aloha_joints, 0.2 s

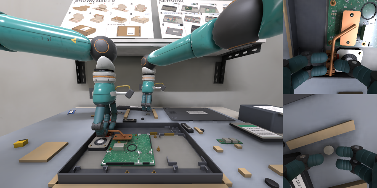R joints 115 25 -86 43 99 -83 -124, 648 -34 830, 0 1 -100, -97 26 0, 18, tips 0 -18 129, 12 17 130, -12 16 130. L joints 105 56 -78 110 -88 84 -102, 452 104 826, -5 0 -100, -100 -1 5, 10, tips 0 15 130, 12 -12 131, -12 -12 131. Torso joints 393. Base. Head 0 8. Camera 189 0 978, 99 0 -14, 0 -100 0
[1.838, 0.981, -1.361, 1.923, -1.539, 1.463, -1.785, 0.08, 0.000, 0.015, 0.130, 0.012, -0.012, 0.131, -0.012, -0.012, 0.131, 2.009, 0.443, -1.497, 0.745, 1.733, -1.449, -2.156, 0.14, 0.000, -0.018, 0.129, 0.012, 0.017, 0.130, -0.012, 0.016, 0.130, 0.393, 0.000, 0.000, 0.000, -0.002, 0.138]

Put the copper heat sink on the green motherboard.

[1.837, 0.979, -1.360, 1.919, -1.531, 1.466, -1.797, 0.00, 0.000, 0.011, 0.128, 0.012, -0.009, 0.129, -0.012, -0.010, 0.130, 2.009, 0.442, -1.497, 0.745, 1.733, -1.448, -2.156, 0.14, 0.000, -0.018, 0.129, 0.012, 0.017, 0.130, -0.012, 0.017, 0.130, 0.393, 0.000, 0.000, 0.000, -0.001, 0.139]
